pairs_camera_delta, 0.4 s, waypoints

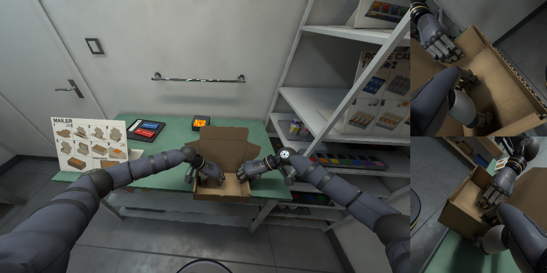R 196 217 660, -14 73 67, -99 -14 -5, 12, tips 16 40 122, 21 67 126, 4 68 124, -12 69 121, -28 67 109. L 32 231 680, 1 74 67, -100 -4 6, 63, tips 16 -8 124, 21 -85 126, 4 -85 125, -12 -86 122, -27 -88 109. Base. Head 5 42. Camera 1441, 0 -75 -66

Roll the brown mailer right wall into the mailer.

R: position x=+0 y=+10 z=+11 rotation rx=-0.2 ry=+0.1 rz=+0.1 grip=+4 thumb thumb_x=+0 thumb_y=-2 thumb_z=+0 index index_x=+0 index_y=+2 index_z=+0 middle middle_x=+0 middle_y=+2 middle_z=+0 ring ring_x=+0 ring_y=+2 ring_z=+0 little little_x=+0 little_y=+2 little_z=+0 | L: position x=-3 y=+9 z=+8 rotation rx=-0.3 ry=-0.3 rz=+0.5 grip=-2 thumb thumb_x=-1 thumb_y=-1 thumb_z=+0 index index_x=+0 index_y=+2 index_z=-1 middle middle_x=+0 middle_y=+1 middle_z=+0 ring ring_x=+0 ring_y=+0 ring_z=+0 little little_x=+0 little_y=+0 little_z=+0
